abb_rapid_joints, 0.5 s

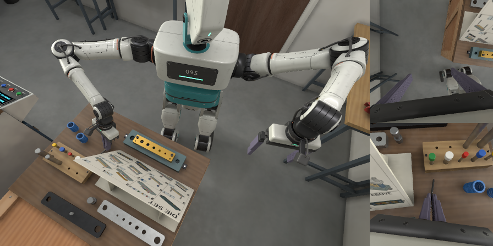R joints 98 75 -115 126 -118 73 88, 414 -361 21, 28 -16 -95, -50 -87 0, 6. L joints -21 131 37 99 -52 92 -149, 407 330 298, 0 0 -100, 0 -100 0, 128. Torso joints 286. Base. Camera 678 58 910, -47 -6 -88, -19 98 4
T_ROB_R: MoveAbsJ [97.9,74.6,-115.0,126.1,-118.2,73.0,87.5], vmax, fine, tool0;
T_ROB_R: g_MoveTo 6.1;
T_ROB_L: MoveAbsJ [-21.2,130.6,36.8,99.3,-51.6,92.0,-149.5], vmax, fine, tool0;
T_ROB_L: g_MoveTo 128.0;
Set_torso [286.4];
Set_base [0.0,0.0,0.0];

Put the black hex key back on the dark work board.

T_ROB_R: MoveAbsJ [97.2,74.4,-115.1,126.1,-119.1,72.6,88.2], vmax, fine, tool0;
T_ROB_R: g_MoveTo 0.4;
Set_base [-0.2,0.0,0.0];
